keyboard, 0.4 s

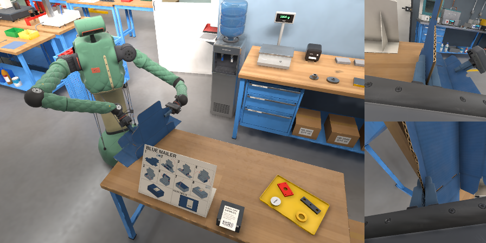R -406 1176 1263, 54 73 -42, 58 -68 -45, 3. L -164 1050 1297, -59 3 -81, -80 7 59, 3. Base. Camera 1212, -3 65 76, 100 4 0

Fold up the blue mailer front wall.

R> d14 r8 s11 i14 j18 x3 L> d48 f6 s37 i15 q1 j18 x3
